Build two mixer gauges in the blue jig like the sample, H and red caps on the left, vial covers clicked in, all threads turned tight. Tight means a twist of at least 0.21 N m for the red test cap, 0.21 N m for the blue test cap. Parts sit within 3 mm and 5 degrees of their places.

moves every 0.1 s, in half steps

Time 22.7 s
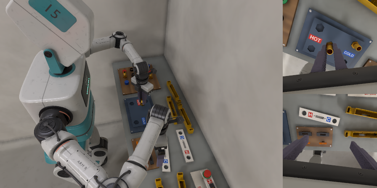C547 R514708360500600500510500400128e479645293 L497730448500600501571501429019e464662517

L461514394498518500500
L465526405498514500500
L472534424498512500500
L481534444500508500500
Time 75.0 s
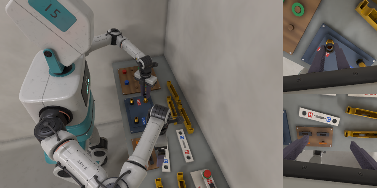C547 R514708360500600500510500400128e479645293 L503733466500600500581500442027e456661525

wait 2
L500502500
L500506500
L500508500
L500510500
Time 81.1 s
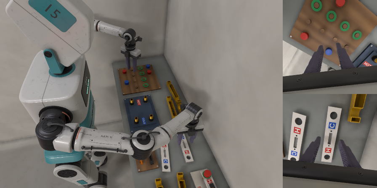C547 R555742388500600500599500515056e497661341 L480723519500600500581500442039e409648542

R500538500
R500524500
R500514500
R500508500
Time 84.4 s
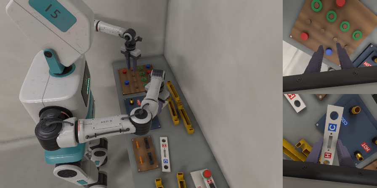C547 R516729436501600499417501556039e496654364 L480723519500600500581500442039e409648542

R451512561500396500500
R464520547500402500500
R477520531500426502500
R485514518500454502500
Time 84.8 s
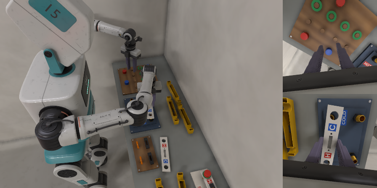C547 R508732447500600499401500488039e492656374 L480723519500600500581500442039e409648542

R492508509502478500500
hold
hold
hold
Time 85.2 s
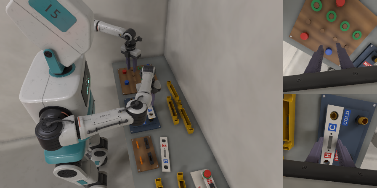C547 R507733448500600500402500478039e492657374 L480723519500600500581500442039e409648542

hold
R502500500
R502502500
R500506500
R500510500
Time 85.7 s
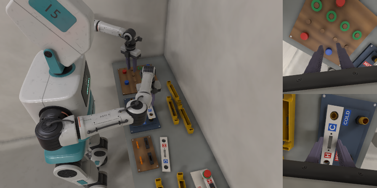C547 R507734448500600500402500479039e492657375 L480723519500600500581500442039e409648542

R500510500
R500510500
R500510500
R500510500
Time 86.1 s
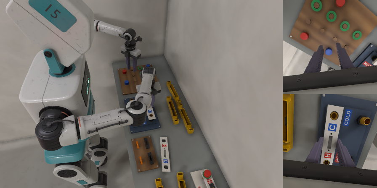C547 R507736448500600500402500479039e492658375 L480723519500600500581500442039e409648542

R500510500
R500510500
R500510500
R500510500
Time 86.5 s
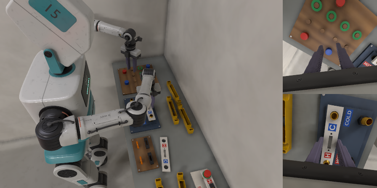C547 R507739448500600500402500479039e491659375 L480723519500600500581500442039e409648542

R500506500
R500504500500500500514
hold
R500500500
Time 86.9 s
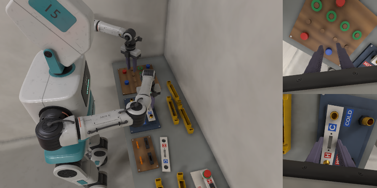C547 R507740448500600500402500479039e491660375 L480723519500600500581500442039e409648542

hold
hold
hold
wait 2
R500486498498500500503
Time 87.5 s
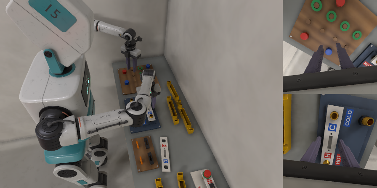C547 R507739448500600500402500479053e491660375 L480723519500600500581500442039e409648542

R503470492
R506458477500502500500
R512454453502504500500
R521464424500506500500
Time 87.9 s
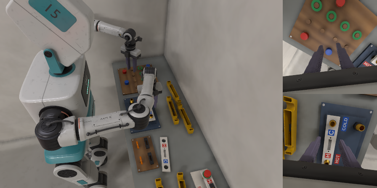C547 R509730440501600500402501481056e494655369 L480723519500600500581500442039e409648542

R529482401500508500500
R533494386500510502500
R535500374500512502500
R534500372500514502500
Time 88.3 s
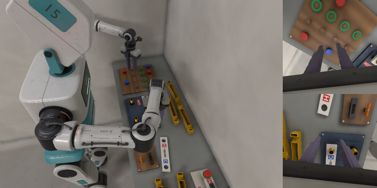C547 R517729414501600501401501489056e498653344 L480723519500600500581500442039e409648542

R534500372498512502500
R535504376498510500500
R534512382498510500500
R527528397498508502500
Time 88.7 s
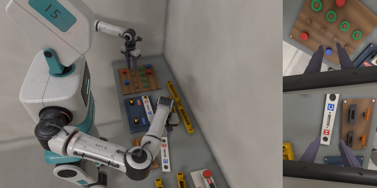C547 R524731387501600500400501497056e495653321 L480723519500600500581500442039e409648542

R522540418498506502500
R515534446500504500500
R510522467500502500500
R505512485498502500500
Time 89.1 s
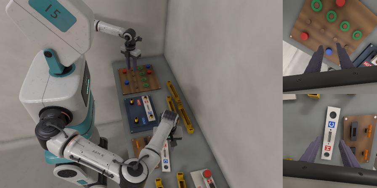C547 R527737376500600500400500500056e491655312 L480723519500600500581500442039e409648542

hold
hold
hold
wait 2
R500508500
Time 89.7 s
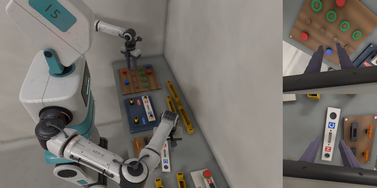C547 R527737376500600499400500500056e491656312 L480723519500600500581500442039e409648542

R500520498
R500534498
R500544500
R500538500502500500500
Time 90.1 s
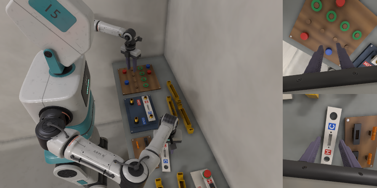C547 R527744376500600499400500500056e491659313 L480723519500600500581500442039e409648542

R500524500
R500514500
R500510500
hold
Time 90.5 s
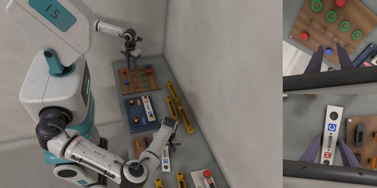C547 R527748376500600500400500500056e490661313 L480723519500600500581500442039e409648542

R500502500
R500500500500500500460
R500500500500500500460
R500500500500500500460
hold
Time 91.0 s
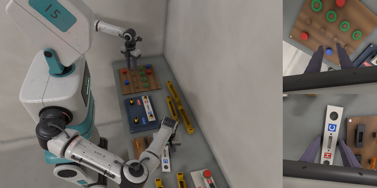C547 R527749376500600500400500500053e490661313 L480723519500600500581500442039e409648542

R500500500500500500460
R500500500500500500490
R500500500500500500490
R500500500500500500490
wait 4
R500486500
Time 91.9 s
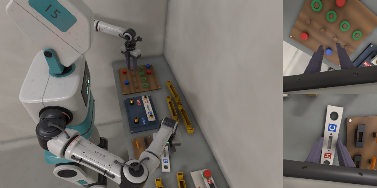C547 R527748376500600500400500500039e490661313 L480723519500600500581500442039e409648542

R500468500
R497444506
R489426516500498500500e508460503
R478428537498496500500
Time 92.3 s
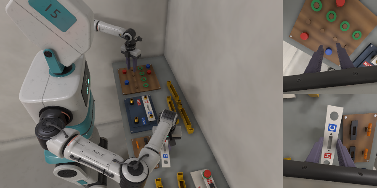C547 R526735378501600500400501499039e491655312 L480723519500600500581500442039e409648542

R464442559500496502500
R450464581500494502500
R439482599500490500500
R433494608500488500500
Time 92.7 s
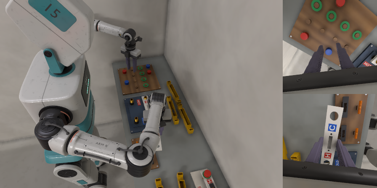C547 R514728398500600500400500493039e495652323 L480723519500600500581500442039e409648542

R430498612502488500500
R429500612502488500500
R431500610500488500500
R433500608500490500500
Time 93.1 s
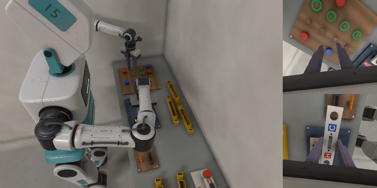C547 R498728422500600499401500484039e498653345 L480723519500600500581500442039e409648542

R436502605502492500500
R445512588502494500500
R456520570502494500500
R472520546
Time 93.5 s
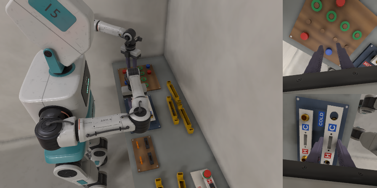C547 R486731441500600499402500479039e495656365 L480723519500600500581500442039e409648542

R483516528
R492508513
hold
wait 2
R500502500
